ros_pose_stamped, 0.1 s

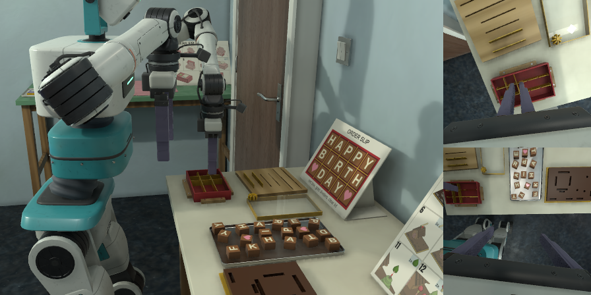R 260 -260 245, 0 0 -100, 0 -100 0, 128. L 372 63 57, 0 0 -100, 1 -100 0, 13. Base. Camera 336 -1200 562, 5 94 -33, 100 -5 2
right_pose: {position: {x: 0.2598, y: -0.2599, z: 0.2448}, orientation: {x: -1.000, y: 0.000, z: 0.000, w: 0.001}}
right_gripper: {position: 0.1280}
left_pose: {position: {x: 0.3722, y: 0.0627, z: 0.0572}, orientation: {x: 1.000, y: 0.004, z: 0.000, w: 0.000}}
left_gripper: {position: 0.0135}
base: {forward: 0.0000, left: 0.0000, turn_left: 0.000}

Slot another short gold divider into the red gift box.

right_pose: {position: {x: 0.2597, y: -0.2597, z: 0.2448}, orientation: {x: -1.000, y: 0.000, z: 0.000, w: 0.001}}
left_pose: {position: {x: 0.4072, y: 0.0655, z: 0.0572}, orientation: {x: 0.987, y: -0.161, z: 0.000, w: 0.000}}
base: {forward: 0.0001, left: 0.0000, turn_left: 0.000}
